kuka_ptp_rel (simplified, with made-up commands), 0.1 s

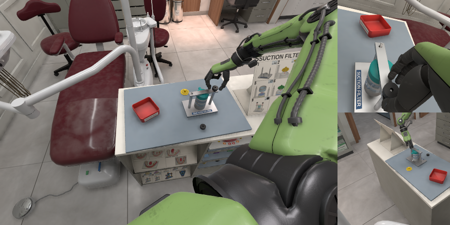R joints -53 115 69 54 88, 438 -492 153, -16 12 -98, 76 65 -4, 35, tips 15 22 124, 24 72 125, 6 72 126, -10 40 65. Torso joints 707. Base. Camera 113 -38 653, 50 -30 -81, -52 -86 0

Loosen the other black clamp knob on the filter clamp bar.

PTP_REL {A1 0.42, A2 -0.47, A3 0.40, A4 -0.67, A5 0.92}
GRIP(35.3)
